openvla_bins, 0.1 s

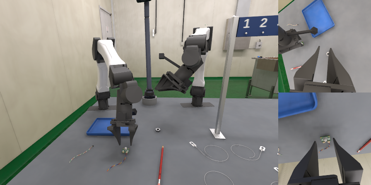R -51 189 535, -2 99 -13, 100 0 -9, 40. L 86 -19 627, -61 74 29, 59 17 79, 24. Camera 369, -3 -95 -31

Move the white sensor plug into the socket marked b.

128 116 129 127 128 127 135 128 128 128 128 128 128 80
